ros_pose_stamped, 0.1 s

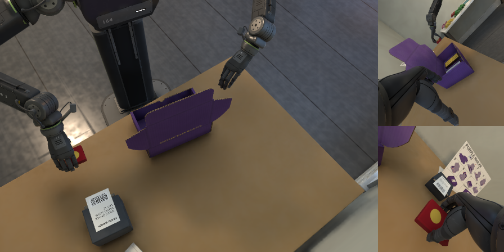R 449 -340 118, 1 -10 -100, 100 5 1, 52, tips 13 4 106, 17 69 105, 3 69 105, -11 69 102, -23 68 92. L 406 267 142, 14 -14 -98, -24 96 -18, 81, tips 13 9 104, 17 -83 106, 3 -87 106, -11 -88 102, -23 -84 88. Base. Camera 943 -167 1038, -42 21 -88, 44 90 1
right_pose: {position: {x: 0.4491, y: -0.3398, z: 0.1182}, orientation: {x: 0.689, y: 0.723, z: -0.032, w: 0.038}}
right_gripper: {position: 0.0523}
right_thumb: {thumb_x: 0.0128, thumb_y: 0.0041, thumb_z: 0.1059}
right_index: {index_x: 0.0169, index_y: 0.0689, index_z: 0.1054}
right_middle: {middle_x: 0.0032, middle_y: 0.0691, middle_z: 0.1048}
right_ring: {ring_x: -0.0106, ring_y: 0.0693, ring_z: 0.1021}
right_little: {little_x: -0.0233, little_y: 0.0679, little_z: 0.0920}
left_pose: {position: {x: 0.4062, y: 0.2672, z: 0.1421}, orientation: {x: -0.126, y: 0.987, z: -0.081, w: 0.062}}
left_gripper: {position: 0.0806}
left_thumb: {thumb_x: 0.0127, thumb_y: 0.0087, thumb_z: 0.1038}
left_index: {index_x: 0.0174, index_y: -0.0834, index_z: 0.1060}
left_middle: {middle_x: 0.0031, middle_y: -0.0874, middle_z: 0.1056}
left_ring: {ring_x: -0.0107, ring_y: -0.0877, ring_z: 0.1023}
left_little: {little_x: -0.0231, little_y: -0.0836, little_z: 0.0880}
base: {forward: 0.0000, left: 0.0000, turn_left: 0.000}

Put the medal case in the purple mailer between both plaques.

right_pose: {position: {x: 0.4189, y: -0.2837, z: 0.1306}, orientation: {x: 0.610, y: 0.791, z: -0.028, w: 0.036}}
right_gripper: {position: 0.0374}
right_thumb: {thumb_x: 0.0133, thumb_y: 0.0347, thumb_z: 0.1021}
right_index: {index_x: 0.0171, index_y: 0.0513, index_z: 0.1025}
right_middle: {middle_x: 0.0041, middle_y: 0.0591, middle_z: 0.1028}
right_ring: {ring_x: -0.0102, ring_y: 0.0656, ring_z: 0.1017}
left_pose: {position: {x: 0.4065, y: 0.2674, z: 0.1421}, orientation: {x: -0.126, y: 0.987, z: -0.081, w: 0.062}}
left_thumb: {thumb_x: 0.0129, thumb_y: 0.0088, thumb_z: 0.1035}
left_index: {index_x: 0.0176, index_y: -0.0869, index_z: 0.1047}
left_middle: {middle_x: 0.0031, middle_y: -0.0876, middle_z: 0.1056}
left_ring: {ring_x: -0.0106, ring_y: -0.0872, ring_z: 0.1022}
left_little: {little_x: -0.0237, little_y: -0.0863, little_z: 0.0860}
base: {forward: 0.0000, left: -0.0001, turn_left: 0.000}
